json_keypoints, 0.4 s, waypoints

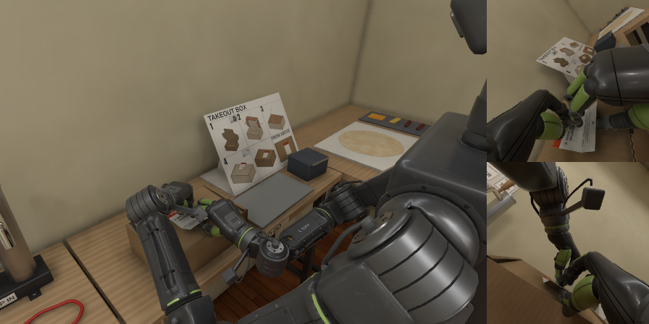R 499 147 916, 86 3 -50, 50 2 86, 15, tips 15 31 124, 23 61 126, 5 60 125, -10 40 61, -22 40 56. L 555 146 906, 24 -27 -93, -47 81 -35, 0, tips 15 -49 122, 23 -50 125, 7 -53 125, -10 -43 56, -22 -42 51. Base. Camera 22 506 1412, 59 -65 -49, -73 -68 2
{"right": {"points": [394.9, 142.8, 975.9, 489.9, 146.7, 900.5, 507.4, 147.2, 930.6], "thumb": [15.1, 30.6, 124.2], "index": [23.4, 60.5, 125.5], "middle": [5.5, 60.4, 125.0], "ring": [-9.9, 40.4, 61.4], "little": [-21.7, 39.7, 56.0]}, "left": {"points": [526.4, 177.8, 1017.5, 550.8, 153.8, 902.1, 560.2, 137.6, 909.2], "thumb": [14.7, -49.1, 122.0], "index": [23.4, -49.7, 125.2], "middle": [7.2, -53.1, 125.4], "ring": [-9.9, -43.3, 56.1], "little": [-22.0, -42.1, 51.0]}, "base": [0.0, 0.0, 0.000]}

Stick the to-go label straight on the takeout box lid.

{"right": {"points": [388.4, 144.3, 978.2, 483.3, 148.6, 902.7, 500.8, 149.2, 932.7], "thumb": [15.4, 31.8, 124.2], "index": [23.2, 60.0, 125.2], "middle": [6.3, 61.1, 125.2], "ring": [-9.9, 41.3, 65.0], "little": [-21.1, 39.1, 58.1]}, "left": {"points": [527.2, 175.4, 1007.5, 551.3, 152.4, 891.8, 560.5, 136.0, 898.7], "thumb": [17.2, -63.6, 115.5], "index": [21.6, -41.6, 121.3], "middle": [4.9, -43.6, 120.2], "ring": [-10.0, -43.5, 56.0], "little": [-21.6, -42.1, 50.9]}, "base": [0.0, 0.4, 0.000]}
